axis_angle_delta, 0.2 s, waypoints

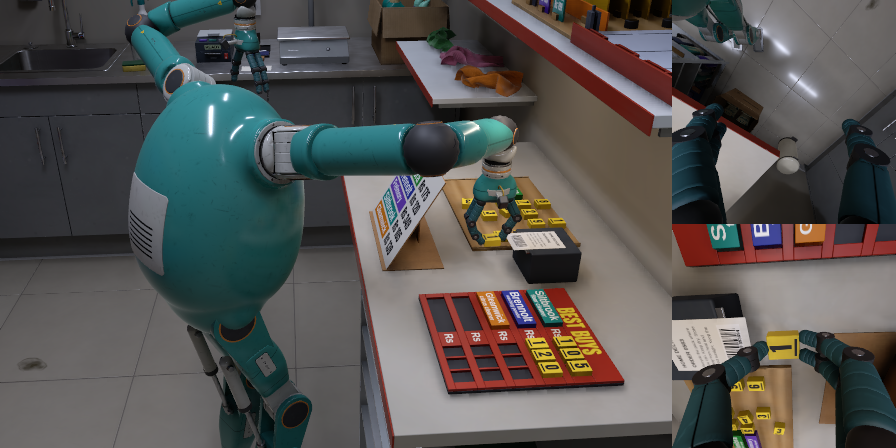R 380 -451 97, 4 1 -100, -84 54 -3, 32, tips 0 -25 145, 12 24 146, -12 23 146. L 268 365 272, -1 0 -100, -3 100 0, 126, tips 0 75 145, 12 -74 147, -12 -74 147. Base. Camera -695 -1334 822, 53 71 -46, 80 -60 -1

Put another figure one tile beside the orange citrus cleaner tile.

right position: -10.7 -12.8 -1.7; rotation: -0.21 0.92 -0.32 1.8; gripper: 1.8; thumb: 0.0 0.9 -0.2; index: 0.0 -0.6 -0.1; middle: 0.0 -0.6 -0.1
left position: 0.0 0.0 0.0; rotation: 0.63 -0.47 0.62 0.2
base: 0.0 0.1 -0.1
